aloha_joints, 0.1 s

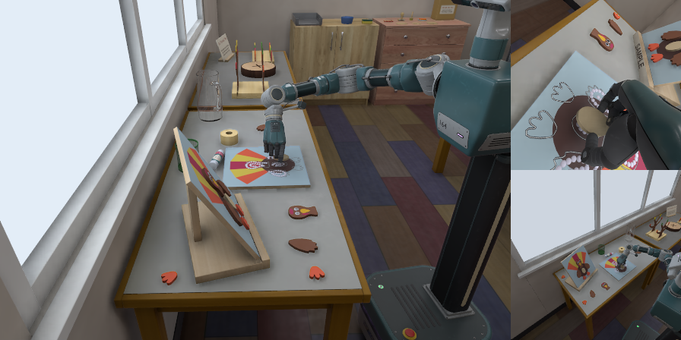R joints 56 62 -59 83 109 -73 -70, 523 -280 34, -2 0 -100, 16 99 0, 20, tips 17 22 106, 17 71 108, 6 44 67, -10 41 59, -21 41 54. Torso joints 601. Base. Camera 807 847 685, -15 -85 -51, -98 18 -1
[0.971, 1.079, -1.037, 1.442, 1.905, -1.278, -1.214, 0.21, 0.017, 0.022, 0.106, 0.017, 0.071, 0.108, 0.006, 0.044, 0.067, -0.010, 0.041, 0.059, -0.021, 0.041, 0.054, 0.601, 0.000, 0.000, 0.000]

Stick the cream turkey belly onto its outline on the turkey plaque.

[0.966, 1.072, -1.039, 1.430, 1.903, -1.275, -1.223, 0.17, 0.017, 0.025, 0.106, 0.017, 0.068, 0.107, 0.006, 0.044, 0.067, -0.011, 0.041, 0.059, -0.021, 0.040, 0.054, 0.600, 0.000, 0.000, 0.000]
